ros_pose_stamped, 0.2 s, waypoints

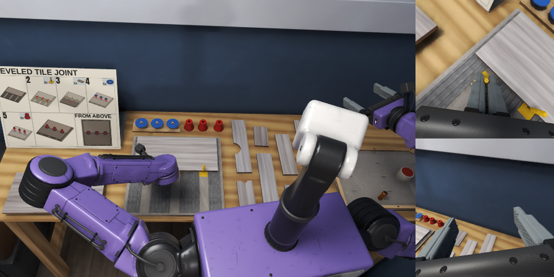R 416 -375 393, 94 16 -29, 22 -95 21, 94. L 466 263 56, 51 26 -82, 44 -90 0, 7. Base. Camera -183 236 1048, 60 -16 -78, -19 -98 6
right_pose: {position: {x: 0.4157, y: -0.3746, z: 0.3929}, orientation: {x: 0.789, y: 0.154, z: 0.595, w: 0.015}}
right_gripper: {position: 0.0940}
left_pose: {position: {x: 0.4657, y: 0.2625, z: 0.0559}, orientation: {x: -0.929, y: -0.217, z: -0.292, w: 0.070}}
left_gripper: {position: 0.0074}
base: {forward: 0.0000, left: 0.0000, turn_left: 0.000}

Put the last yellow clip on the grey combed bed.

right_pose: {position: {x: 0.4160, y: -0.3744, z: 0.3927}, orientation: {x: 0.789, y: 0.154, z: 0.595, w: 0.015}}
left_pose: {position: {x: 0.4660, y: 0.2623, z: 0.0559}, orientation: {x: -0.929, y: -0.216, z: -0.291, w: 0.070}}
left_gripper: {position: 0.0004}
base: {forward: 0.0004, left: 0.0000, turn_left: 0.001}
